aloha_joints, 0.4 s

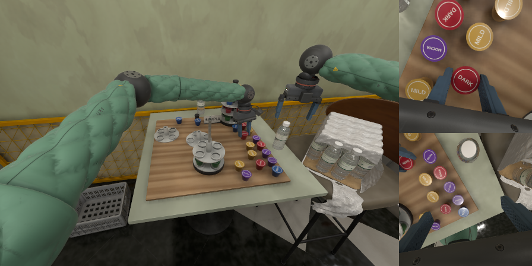R joints 97 54 -86 107 -84 98 -127, 754 -286 242, 0 0 -100, 0 -100 0, 110. L joints 95 10 -106 71 113 -77 -93, 856 -131 64, -21 -12 -97, -51 86 0, 42. Torso joints 543. Base. Camera 152 8 567, 80 11 -59, 14 -99 0
[1.657, 0.172, -1.848, 1.241, 1.979, -1.352, -1.617, 0.38, 1.697, 0.937, -1.509, 1.860, -1.461, 1.702, -2.210, 1.00, 0.543, 0.000, 0.000, 0.000]

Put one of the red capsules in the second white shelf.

[1.718, 0.239, -1.861, 1.386, 1.992, -1.260, -1.267, 0.34, 1.698, 0.937, -1.509, 1.858, -1.460, 1.704, -2.212, 1.00, 0.541, 0.000, 0.000, 0.000]
